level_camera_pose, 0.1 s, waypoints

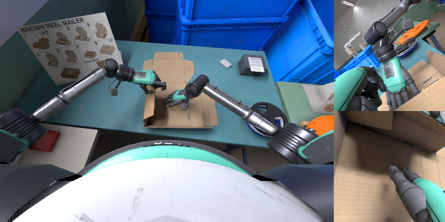R 82 606 318, 27 95 -12, -83 30 48, 30, tips 55 104 74, 27 143 97, 4 153 102, -18 145 97, -40 123 86. L -43 501 348, 44 90 -2, -90 44 3, 29, tips 15 -16 107, 16 -78 108, 6 -43 74, -10 -40 66, -22 -39 60. Base. Head 0 63. Camera 628, 0 90 44, 100 0 0
R520652329527595488417530548030t500500500i500500500m500500500r500500500l500500500 L489625337544590498410544503029t500500500i500500500m500500500r500500500l500500500 B500500500 E500500

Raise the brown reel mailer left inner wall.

R522655328535592481419540543014m507482516r500499501 L489626337545589498411545503030t501499500r500500499l500500499 B500500499 E500499
